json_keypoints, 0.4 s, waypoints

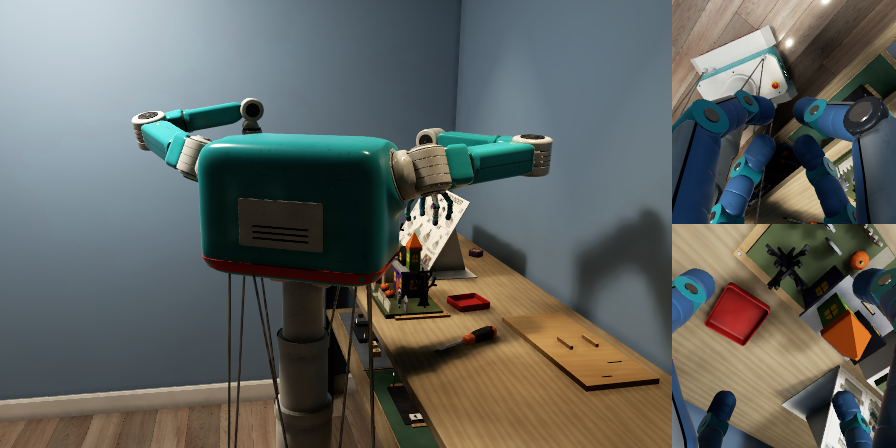R 403 -227 283, 1 1 -100, 89 46 1, 100, tips 0 -57 123, 57 0 123, 0 56 123, -56 0 123. L 381 304 358, -1 1 -100, 92 38 0, 20, tips 0 17 123, 17 0 123, 0 -17 123, -17 0 123. Base. Camera -1259 -485 658, 93 30 -23, 31 -95 0
{"right": {"points": [401.9, -228.0, 402.9, 349.5, -254.5, 282.3, 455.8, -199.6, 283.5], "thumb": [0.0, -56.7, 123.2], "index": [56.5, 0.0, 123.3], "middle": [0.0, 56.4, 123.3], "ring": [-56.1, 0.0, 123.1]}, "left": {"points": [381.7, 302.6, 478.1, 399.6, 311.5, 358.0, 362.4, 296.1, 358.1], "thumb": [0.0, 16.8, 123.0], "index": [16.6, 0.0, 123.2], "middle": [0.0, -16.8, 122.8], "ring": [-17.2, 0.0, 122.9]}, "base": [0.0, 0.0, 0.000]}

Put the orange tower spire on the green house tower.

{"done": true}
